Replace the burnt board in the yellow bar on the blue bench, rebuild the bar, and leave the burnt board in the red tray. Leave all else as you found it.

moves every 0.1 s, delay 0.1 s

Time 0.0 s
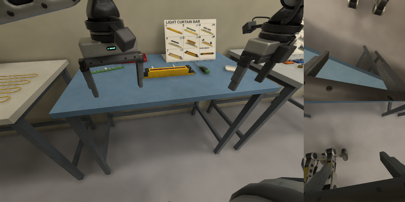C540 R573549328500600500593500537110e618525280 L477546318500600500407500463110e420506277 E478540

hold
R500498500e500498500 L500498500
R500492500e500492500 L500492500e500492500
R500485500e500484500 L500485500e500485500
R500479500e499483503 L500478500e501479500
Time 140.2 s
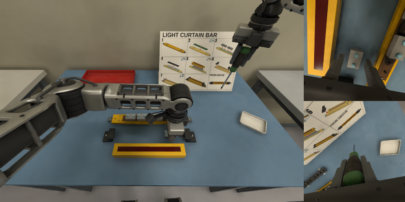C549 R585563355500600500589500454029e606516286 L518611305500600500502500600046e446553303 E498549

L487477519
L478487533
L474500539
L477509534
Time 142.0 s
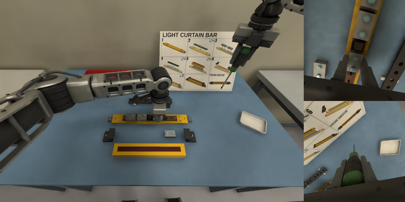C549 R585563355500600500589500454029e606516286 L506612324500600500502500600027e437551303 E498549

L500498500
L500495500
L500492500
L500491499
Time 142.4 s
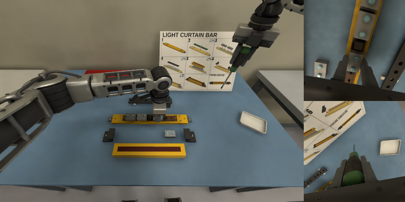C549 R585563355500600500589500454029e606516286 L506610324500600500502500600027e437550304 E498549

L500489490
L500489479
L500493467
L500500461
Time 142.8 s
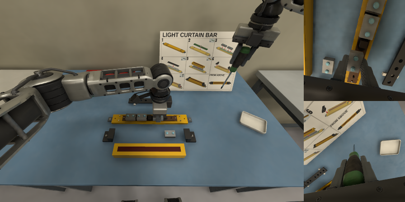C549 R585563355500600500589500454029e606516286 L506606318500600500502500600027e435550304 E498549

L499511467
L499520479e498508497
L500520490e500508497
L501515497e500508497
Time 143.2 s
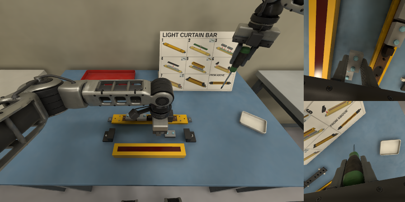C549 R585563355500600500589500454029e606516286 L506613305500600500502500600027e434554302 E498549

L501511500e501505498
L500507501
L500504500
hold
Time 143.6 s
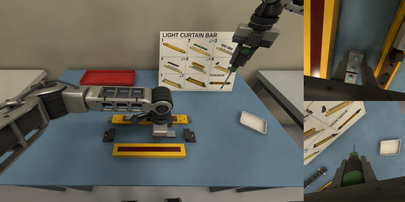C549 R585563355500600500589500454029e606516286 L506616306500600500502500600027e434556302 E498549

hold
L500500500500500500519
hold
hold
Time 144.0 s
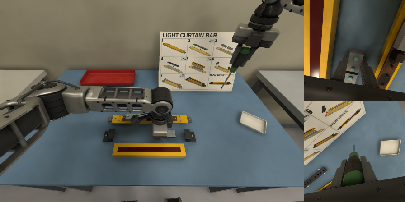C549 R585563355500600500589500454029e606516286 L506616305500600500502500600046e434556302 E498549

hold
L500498500
L500495500
L500490500
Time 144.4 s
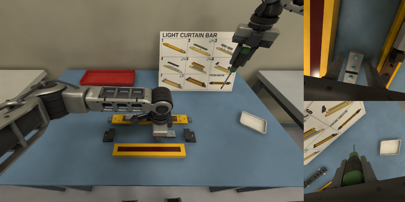C549 R585563355500600500589500454029e606516286 L506615305500600500502500600046e434555302 E498549

L500485500
L498480502
L496476504
L489478511
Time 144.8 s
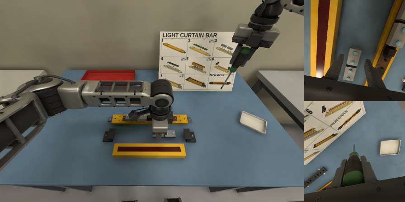C549 R585563355500600500589500454029e606516286 L505607306500600500502500600046e433551303 E498549

L479487522
L472495529
L470498532
L473503529
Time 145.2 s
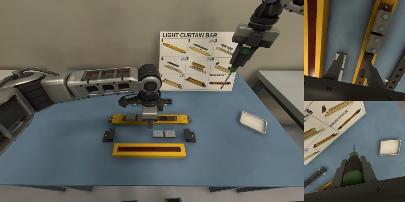C549 R585563355500600500589500454029e606516286 L493603320500600500502500600046e424548302 E498549

L479509522
L487515514
L494517506
L499515501
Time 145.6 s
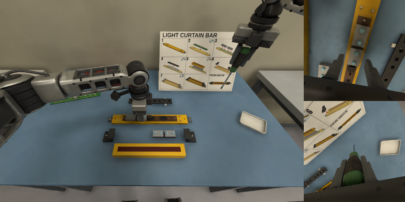C549 R585563355500600500589500454029e606516286 L488610325500600500502500600046e420550301 E498549

L500512500
L500508500
hold
hold
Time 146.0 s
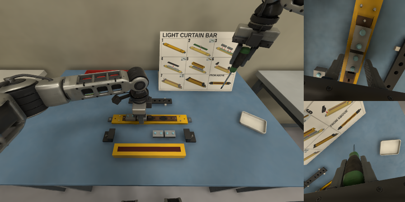C549 R585563355500600500589500454029e606516286 L488612325500600500502500600046e421551300 E498549

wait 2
L500500499500500500460
L500500499500500500460
L500500500500500500466
hold
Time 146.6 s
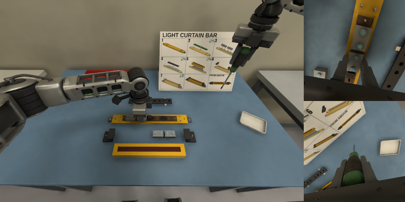C549 R585563355500600500589500454029e606516286 L488612325500600500502500600027e421551300 E498549

hold
L500498500
L500495500
L500492500
L500491498
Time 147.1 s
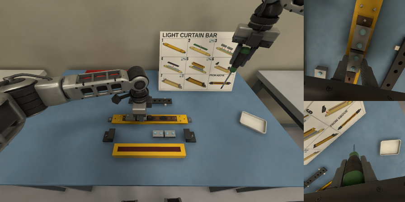C549 R585563355500600500589500454029e606516286 L489610324500600500502500600027e421551300 E498549

L499489490
L499489479e492494499
L500493467
L500500461
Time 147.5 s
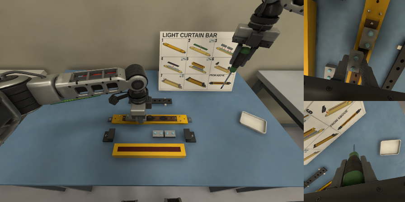C549 R585563355500600500589500454029e606516286 L488606314500600500502500600027e418549300 E498549

L500511467
L499520479
L500520490
L500515497
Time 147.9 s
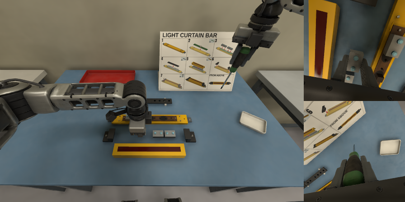C549 R585563355500600500589500454029e606516286 L488613306500600500502500600027e416554298 E498549

L500510500
L500508500
hold
hold
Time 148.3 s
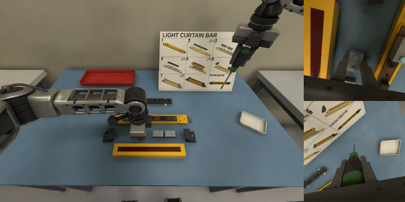C549 R585563355500600500589500454029e606516286 L488616306500600500502500600027e416555297 E498549

hold
L500500500500500500519
hold
hold
hold
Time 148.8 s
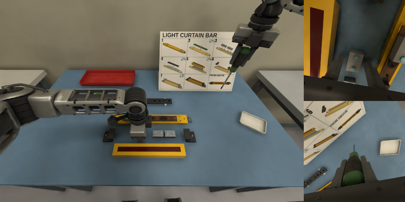C549 R585563355500600500589500454029e606516286 L488616306500600500502500600046e416555297 E498549

L500498500
L500495500
L500490500
L500485500
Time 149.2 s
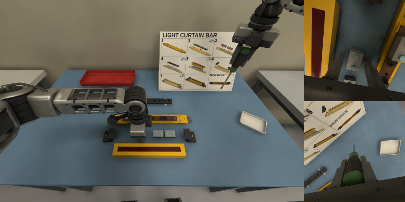C549 R585563355500600500589500454029e606516286 L488613306500600500502500600046e416554298 E498549

L498480503
L494474509
L486476520
L478487534
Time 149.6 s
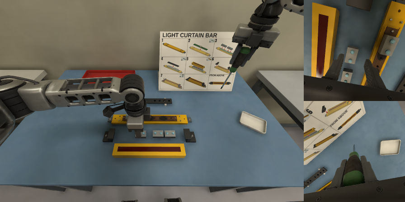C549 R585563355500600500589500454029e606516286 L484604312500600500502500600046e414549298 E498549

L475500539
L478509534
L485514522
L493517510e498503498
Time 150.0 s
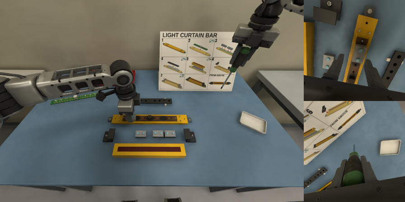C549 R585563355500600500589500454029e606516286 L476607324500600499502501600046e410548297 E498549

L499516502e500504499
L500512500e500504499
L500508499
hold
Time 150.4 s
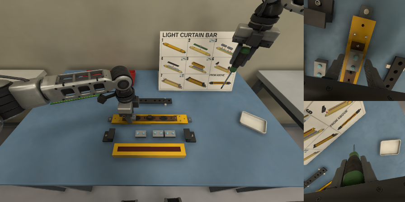C549 R585563355500600500589500454029e606516286 L476612325500600500502500600046e410549296 E498549

hold
hold
hold
L500499501501500500460
L500499501501500500460
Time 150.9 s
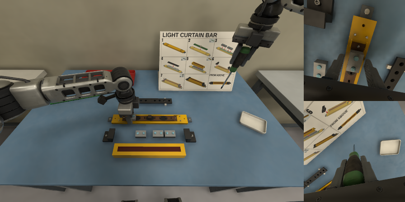C549 R585563355500600500589500454029e606516286 L476612325500600500502500600027e410549296 E498549

L500500500500500500473
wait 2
L500498500
L500495500
L500492500
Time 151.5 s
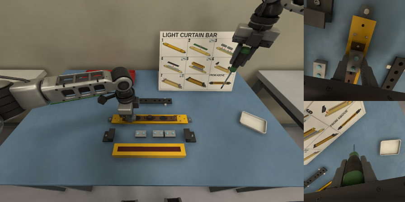C549 R585563355500600500589500454029e606516286 L476611325500600500502500600027e410549296 E498549

L500491498
L500489490
L500489479
L500493467
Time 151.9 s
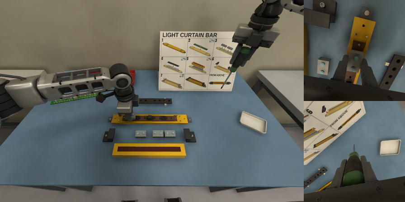C549 R585563355500600500589500454029e606516286 L476607320500600501502499600027e408548296 E498549

L499500460
L500511467
L500520479
L500520491
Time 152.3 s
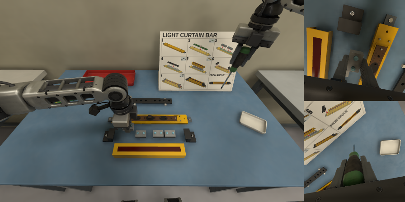C549 R585563355500600500589500454029e606516286 L476611307500600500502500600027e405551293 E498549

L500516497
L500511500
L500507500
L500503500
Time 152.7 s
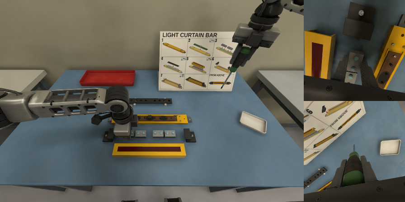C549 R585563355500600500589500454029e606516286 L475616306500600500502500600027e405554292 E498549

L500501500
hold
hold
L500500500500500500519
hold
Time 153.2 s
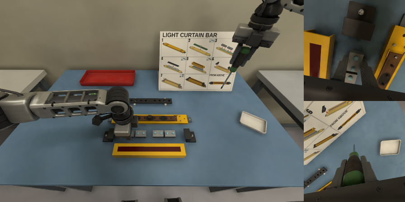C549 R585563355500600500589500454029e606516286 L475616306500600500502500600036e405554292 E498549

hold
hold
L500498500
L500495500
L500490500
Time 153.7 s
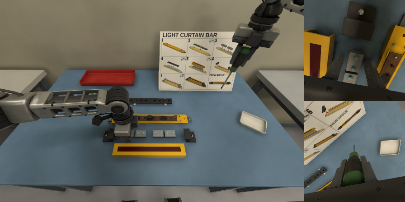C549 R585563355500600500589500454029e606516286 L475616306500600500502500600046e405553292 E498549

L500485500
L501480501501502500500e499488504
L502475502502505500500e501484506
L505478505504511500497
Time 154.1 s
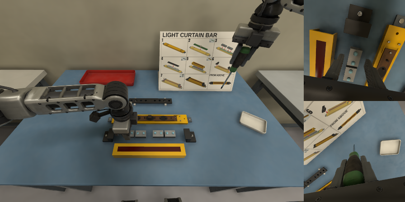C549 R585563355500600500589500454029e606516286 L476608306500600501505499600046e405548294 E498549

L510487508508519501500
L514494511512527503500
L516498514514533505500
L517499516515536507496
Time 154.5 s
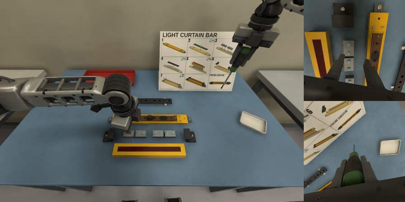C549 R585563355500600500589500454029e606516286 L481603310500599515537486592043e409545297 E498549

L518499516515537509500
L518499515515536511500
L518499515516535513500
L518498515516535515496
